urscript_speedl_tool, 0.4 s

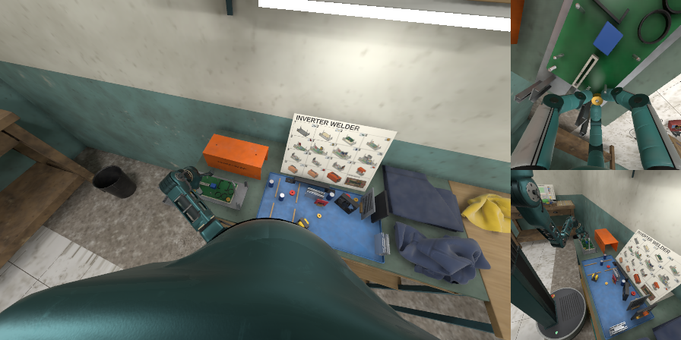R -285 724 357, -11 99 10, -20 8 -98, 17, tips 0 -15 151, 16 9 152, -15 9 152. Base. Camera 764, 0 84 54, 100 0 0

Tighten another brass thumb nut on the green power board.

speedl(in_tool([0.000, 0.000, -0.001, 0.08, 0.04, 0.64]), a=5)
rq_move(255)
set_thumb([0.000, 0.016, -0.007])
set_index([-0.019, -0.011, -0.010])
set_middle([0.018, -0.013, -0.009])
set_base([0.000, 0.000, 0.000])
